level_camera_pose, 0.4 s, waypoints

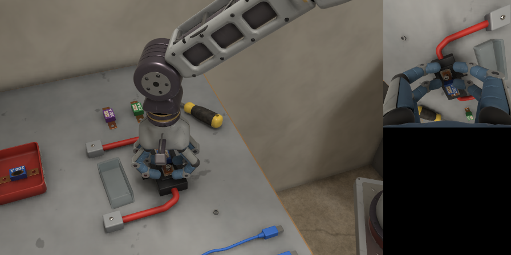R -49 664 552, 0 100 0, -100 0 1, 21, tips 18 -18 131, 18 18 130, -18 18 131, -18 -18 131. Base. Camera 715, 0 70 71, 100 0 0
R488666388500600500400500501021t500500500i500500500m500500500r500500500 B500500500

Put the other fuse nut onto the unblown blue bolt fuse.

R492661386500600500412500547021
